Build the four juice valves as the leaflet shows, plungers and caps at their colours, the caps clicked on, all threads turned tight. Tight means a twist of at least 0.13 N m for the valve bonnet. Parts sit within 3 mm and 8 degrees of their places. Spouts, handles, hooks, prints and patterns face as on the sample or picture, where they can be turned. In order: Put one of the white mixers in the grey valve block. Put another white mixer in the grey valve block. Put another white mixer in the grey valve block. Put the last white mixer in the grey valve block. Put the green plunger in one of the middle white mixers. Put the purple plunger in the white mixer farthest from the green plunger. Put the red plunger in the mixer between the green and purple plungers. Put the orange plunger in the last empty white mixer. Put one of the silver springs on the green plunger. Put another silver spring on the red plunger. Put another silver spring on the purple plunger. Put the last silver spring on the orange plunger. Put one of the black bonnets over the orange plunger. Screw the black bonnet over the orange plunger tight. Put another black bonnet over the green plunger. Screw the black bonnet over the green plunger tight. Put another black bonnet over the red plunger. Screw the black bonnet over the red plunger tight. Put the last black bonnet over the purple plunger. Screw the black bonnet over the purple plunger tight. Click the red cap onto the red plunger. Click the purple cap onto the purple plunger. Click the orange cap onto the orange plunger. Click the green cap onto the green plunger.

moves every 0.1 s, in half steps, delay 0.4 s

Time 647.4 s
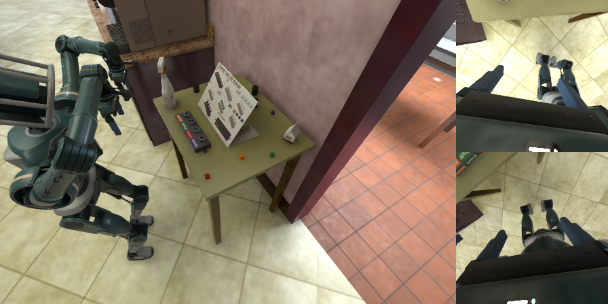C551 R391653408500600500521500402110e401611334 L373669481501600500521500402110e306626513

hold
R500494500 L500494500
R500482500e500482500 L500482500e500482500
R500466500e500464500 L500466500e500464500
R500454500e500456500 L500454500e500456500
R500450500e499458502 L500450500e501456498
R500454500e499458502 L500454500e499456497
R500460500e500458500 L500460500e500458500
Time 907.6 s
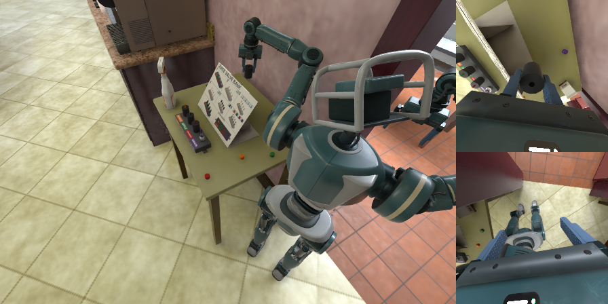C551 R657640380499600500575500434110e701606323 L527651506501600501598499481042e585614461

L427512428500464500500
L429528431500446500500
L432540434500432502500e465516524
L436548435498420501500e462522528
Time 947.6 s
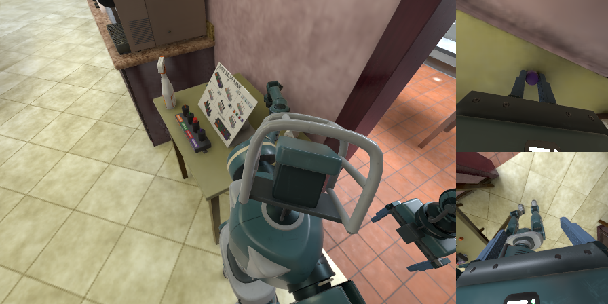C551 R602640288499600500530500405110e611606216 L574726508519597515561500421025e557658427

L473398487
L463400482
L456404478
L451406475
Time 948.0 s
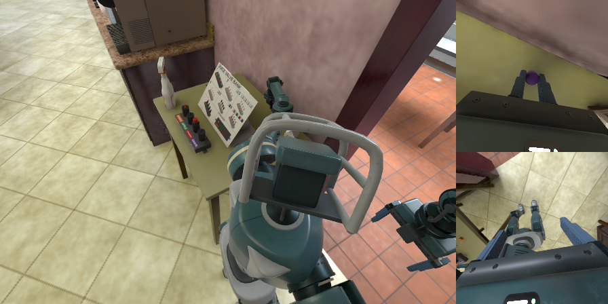C551 R602640288499600500530500405110e611606216 L573716508519597515561501421025e560652425

L446408474
L444412473
L439416470
L436418469e493458490
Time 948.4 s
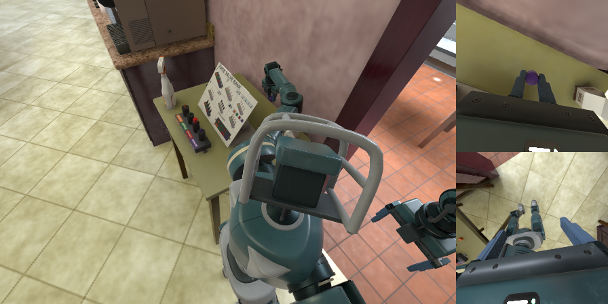C551 R602640288499600500530500405110e611606216 L566694504519597515561501421025e565638422

L434420468
L431426464
L425434460
L420442455
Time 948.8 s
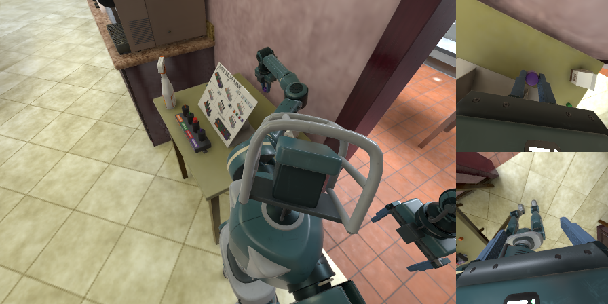C551 R602640288499600500530500405110e611606216 L551671497519597515561501421025e565624418

L414458451
L411476447
L409498446
L410516444
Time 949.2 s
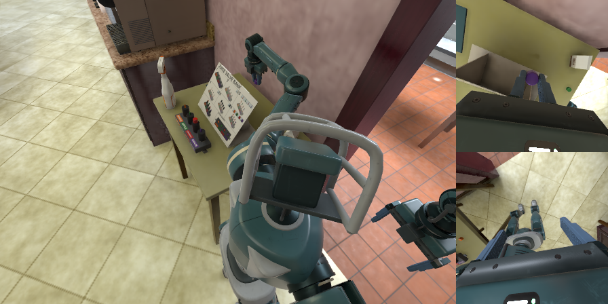C551 R602640288499600500530500405110e611606216 L537657490519597515561501421025e562617417

L412530445
L414538444
L417544446
L419550447
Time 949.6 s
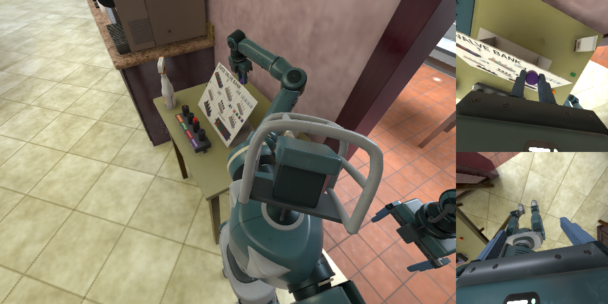C551 R602640288499600500530500405110e611606216 L517651479519597515561500421025e558611417

L421556446
L424558448
L426560449
L429562450
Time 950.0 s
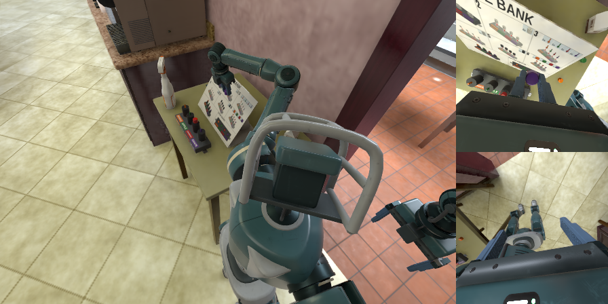C551 R602640288499600500530500405110e611606216 L498660467520597515561500421025e552611420

L434562453
L439560458
L457550469
L474538483
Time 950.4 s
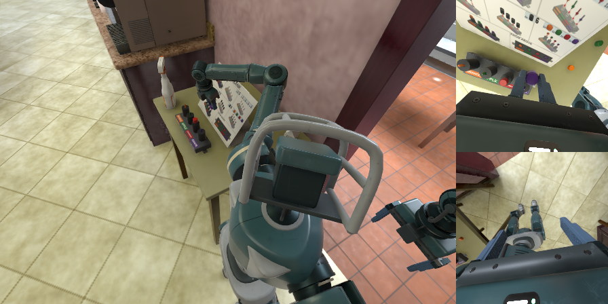C551 R602640288499600500530500405110e611606216 L481672455520597515561500421025e542613425

L489520493
hold
L500500500
hold
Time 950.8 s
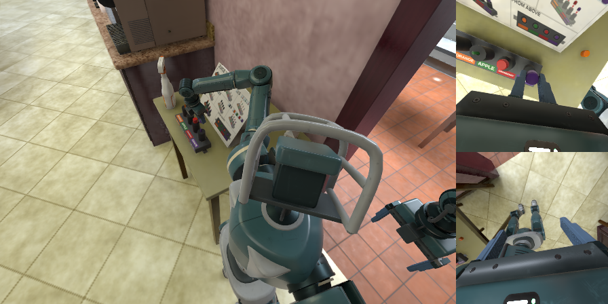C551 R602640288499600500530500405110e611606216 L468686446520597515561500421025e530618430

hold
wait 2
L500512500
L500524500
L500530500
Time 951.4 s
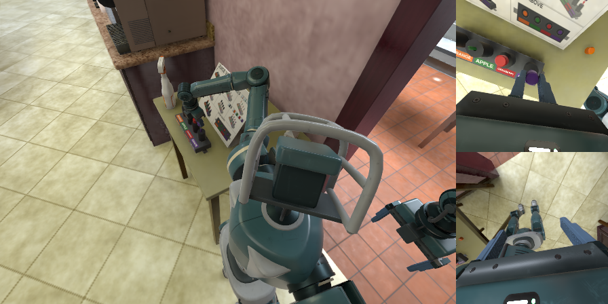C551 R602640288499600500530500405110e611606216 L467688445520597515561500421025e529618430

L500532500
L498526499
L500518500
L500508500
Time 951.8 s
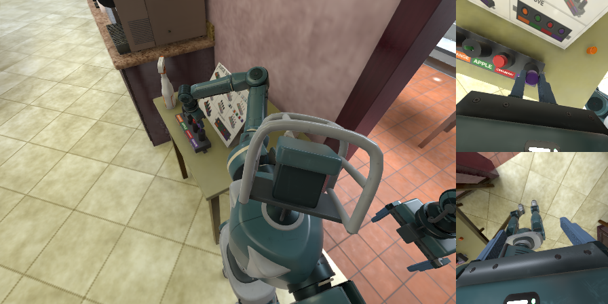C551 R602640288499600500530500405110e611606216 L467692445520597515561500421025e529619431

L500502500
hold
hold
L500510500
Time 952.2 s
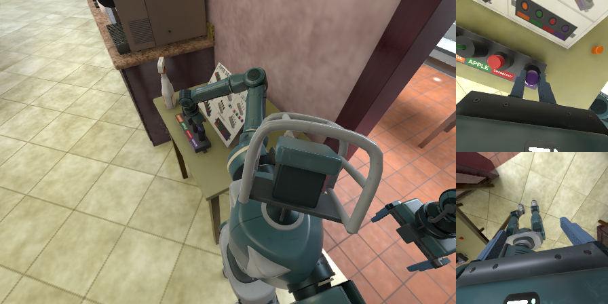C551 R602640288499600500530500405110e611606216 L467697445520597515561500421025e527620431

L502520499
L502522499
L502522499
L502524499
hold
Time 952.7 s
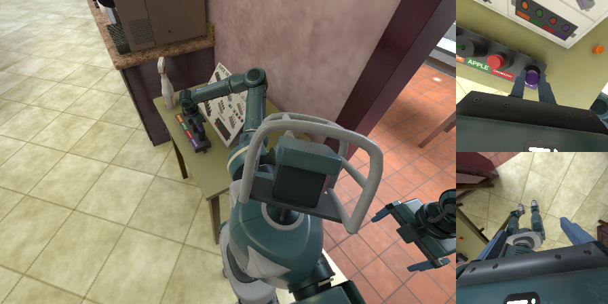C551 R602640288499600500530500405110e611606216 L467698445520597515561500421025e527620431

hold
L500516500
L500506500
L500498500
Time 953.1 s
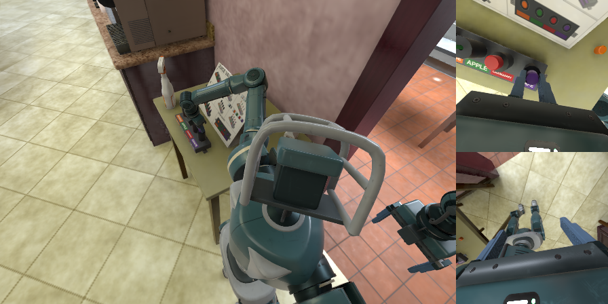C551 R602640288499600500530500405110e611606216 L467699445519597516561501421025e527620432

L499490498
hold
L500494500
hold
hold
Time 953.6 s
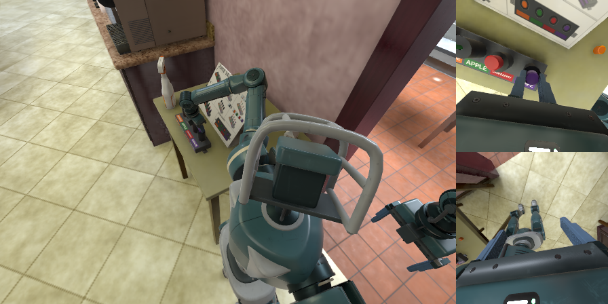C551 R602640288499600500530500405110e611606216 L467698446520597515561500421025e527620431

L500500500
L500504500500500500511
L499504498500500500500
hold
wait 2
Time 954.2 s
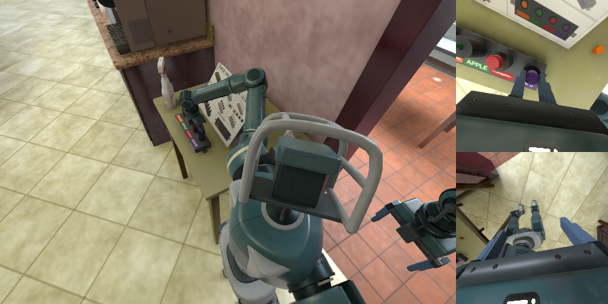C551 R602640288499600500530500405110e611606216 L467698446520597515561500421025e527620431

hold
L502484499
L506466498501504502500
L524460489502514506500
L542466481502522512500
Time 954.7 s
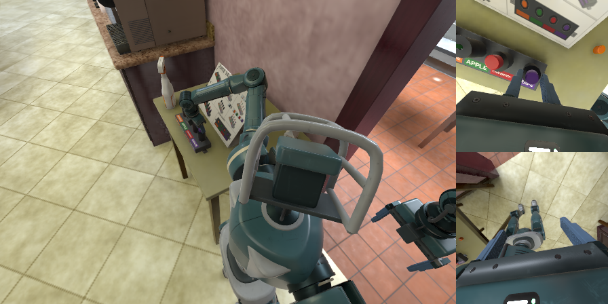C551 R602640288499600500530500405110e611606216 L467698445519597515561500421036e527620432

L553484476502528514500
L557502474500532515500
L557516474500532515500
L557522474500532515500
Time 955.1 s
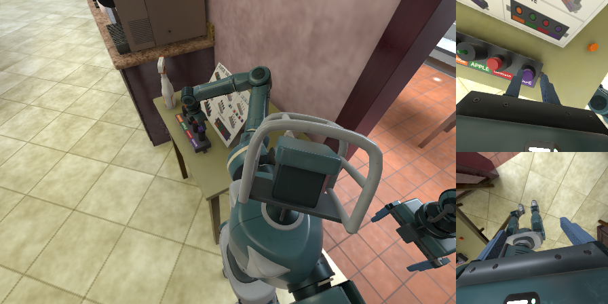C551 R602640288499600500530500405110e611606216 L472691443516598515553504416036e535616429

L558526472498532515500
L559530474498532515500
L559532474498532513500
L557534474496532514500
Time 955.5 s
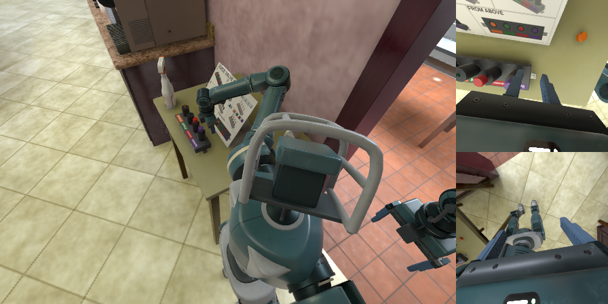C551 R602640288499600500530500405110e611606216 L483692438509599513534510406036e547614424

L557534474496532514500
L559534474496532514500
L559536474496532514500
L557538474494532514500
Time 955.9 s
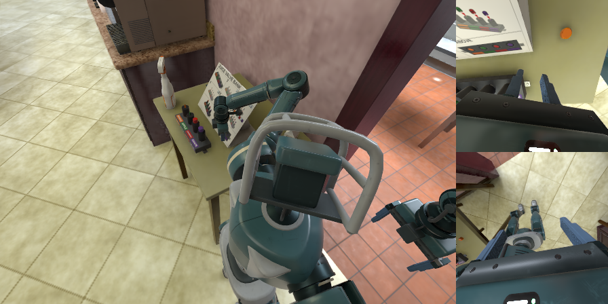C551 R602640288499600500530500405110e611606216 L498700432500599511505511401036e565614414

L557540474493532512500
L553540476493530511500
L540536480494522508500
L525530486495514506500
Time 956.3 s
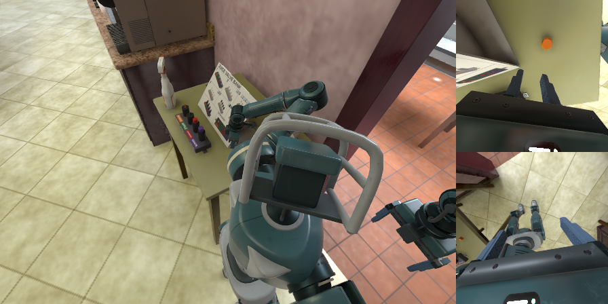C551 R602640288499600500530500405110e611606216 L509707427492599509483508402036e575617405

L511516495499506502500
hold
L500500500
hold
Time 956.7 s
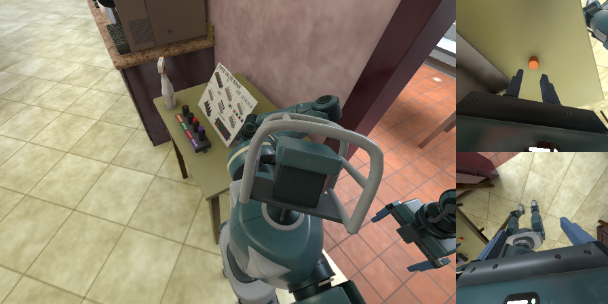C551 R602640288499600500530500405110e611606216 L520716422486599507463501407036e586622393

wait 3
L502510499
L502522501
L501530502
L500532500
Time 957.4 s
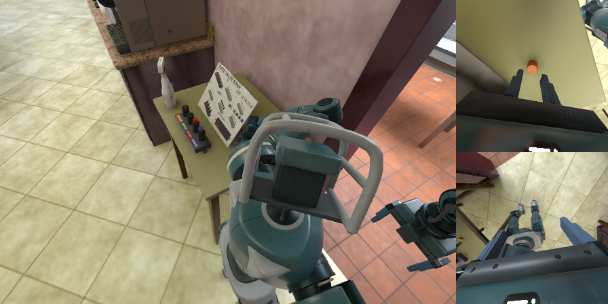C551 R602640288499600500530500405110e611606216 L521717422486599507462501408036e587624392

L500528500
L500522500
L500514500
hold
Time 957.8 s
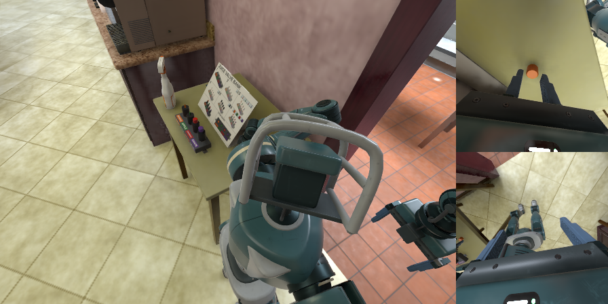C551 R602640288499600500530500405110e611606216 L521722422486599507462501408036e587627393

hold
L500498500500500500485
hold
hold
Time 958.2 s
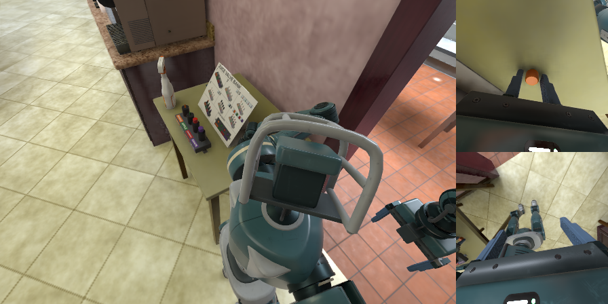C551 R602640288499600500530500405110e611606216 L521726422486599507462501408036e587631395

hold
L500500500500500500494
hold
hold
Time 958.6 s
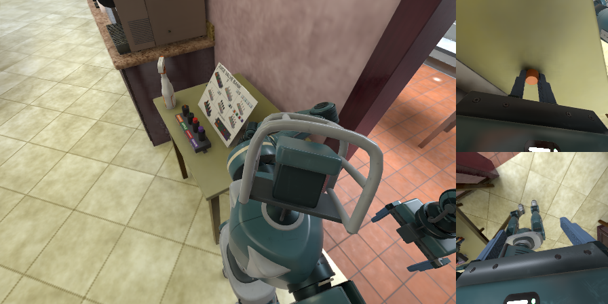C551 R602640288499600500530500405110e611606216 L521726422486599507462501408024e587631395

L500480500
L500454500
L499426502
L492408507
L473410523500504500500
L454422541500506500500
L436444559498508501500e453472560
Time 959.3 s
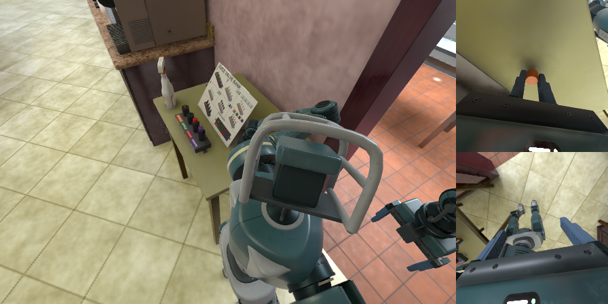C551 R602640288499600500530500405110e611606216 L521719422486599507462501408024e587624391

L423466569498510501500
L417480573501510502500
L418484575502510501500
L418484575502510499500
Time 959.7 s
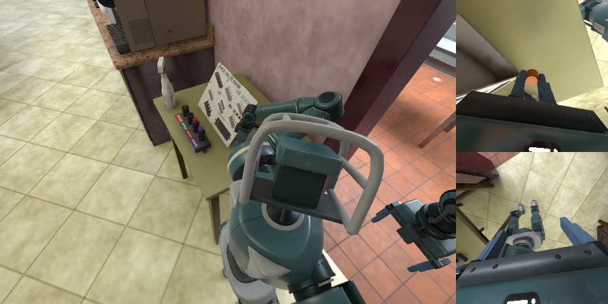C551 R602640288499600500530500405110e611606216 L515702427486599508460501408024e584616392

L419484572500510500500
L419484572501510502500
L419484572502510501500
L419484572502510499500
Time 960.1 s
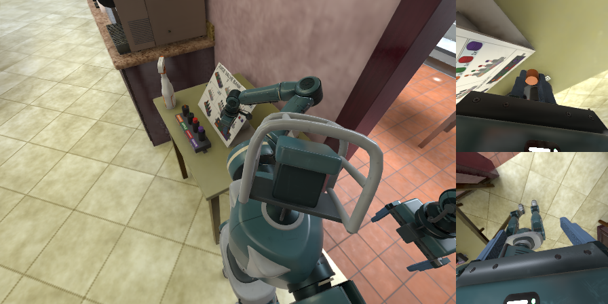C551 R602640288499600500530500405110e611606216 L495695444486599508452500412024e565615414

L419484572500510500500
L420484574500510500500
L420482574502510501500
L420482574502510501500
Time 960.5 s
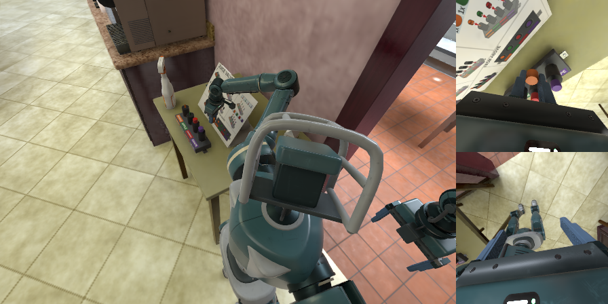C551 R602640288499600500530500405110e611606216 L479692458486599509446500416024e552617423

L420484574502510499500
L425488569502510499500
L431490562504508501500
L448500551504506501500
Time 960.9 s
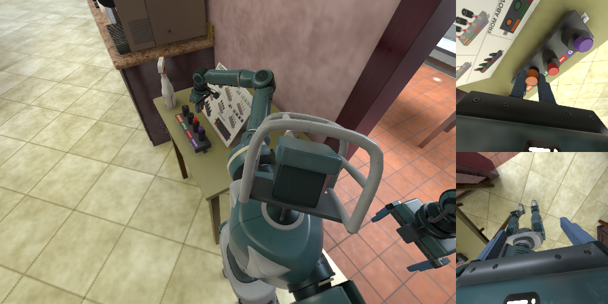C551 R602640288499600500530500405110e611606216 L459688476487599509439499421024e527624433

L467512535502504499500
L483514520502502499500
hold
hold
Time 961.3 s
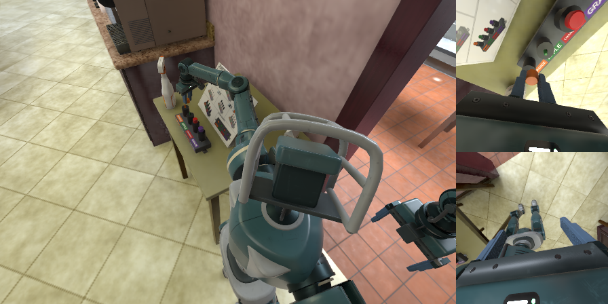C551 R602640288499600500530500405110e611606216 L445686489487599510434499424024e509632434

hold
hold
hold
hold
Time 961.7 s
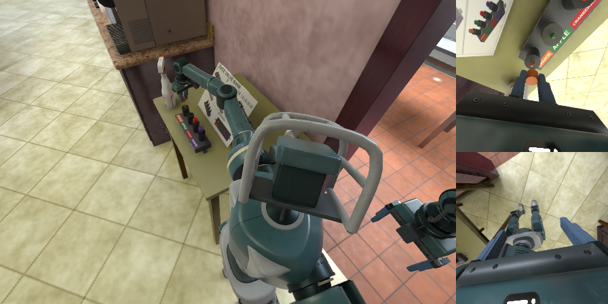C551 R602640288499600500530500405110e611606216 L440689493488599510433499426024e499639433

L500512500
L500524500
L500532500
L501532502
L500526500
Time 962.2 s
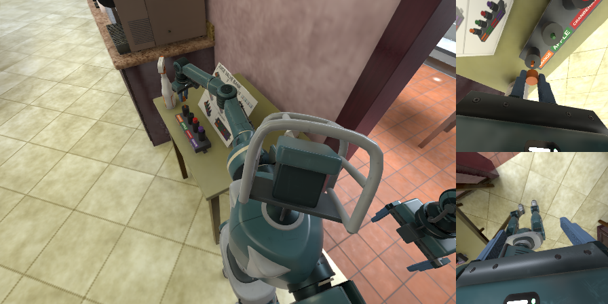C551 R602640288499600500530500405110e611606216 L440688493488599511433500426024e499639433

L502518499
hold
L500504500
hold
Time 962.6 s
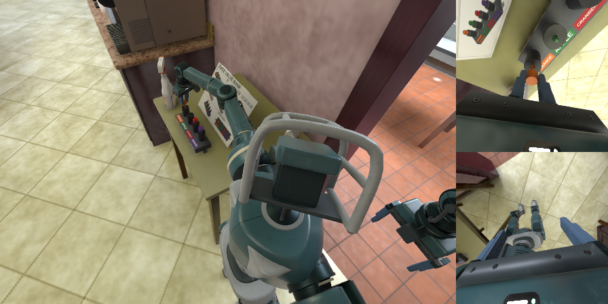C551 R602640288499600500530500405110e611606216 L440695493488599511433500426024e499640433

hold
L498510501
L498520501
L498522501
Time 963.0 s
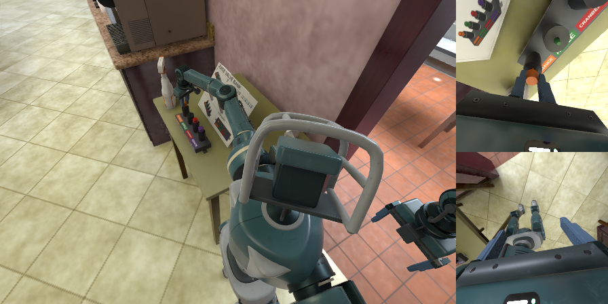C551 R602640288499600500530500405110e611606216 L440697493487599511433500426024e500640433

L498524501
L498526501
hold
hold
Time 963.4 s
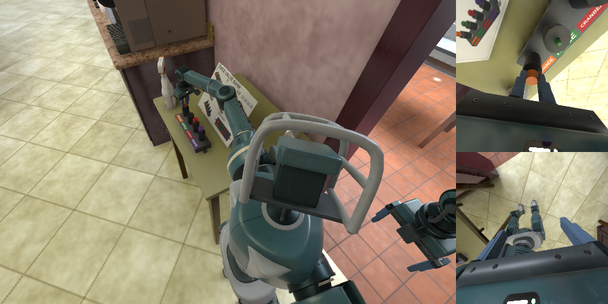C551 R602640288499600500530500405110e611606216 L440698493487599511433500426024e499641433

hold
L498516501
L498506501
L498498501
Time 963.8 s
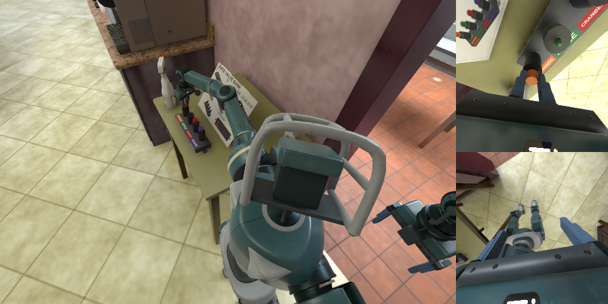C551 R603640287499600500530500405110e611606216 L440699493486598512433500426024e500640433

L500490500
hold
L500494500
hold
hold
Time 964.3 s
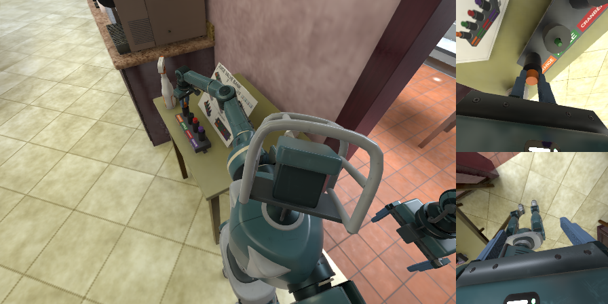C551 R602640288499600500530500405110e611606216 L440699493488599511433500426024e499641433

L500500500
L500504500500500500512
hold
hold
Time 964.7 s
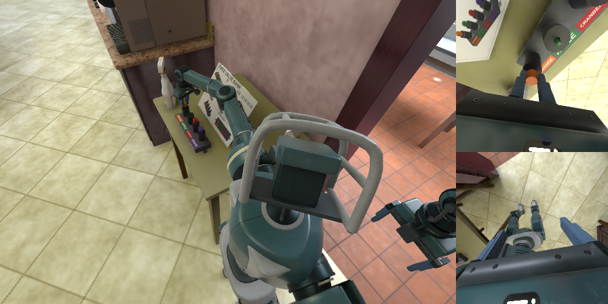C551 R602640288499600500530500405110e611606216 L440698493488599511433500426024e499641433

hold
hold
hold
L505484496
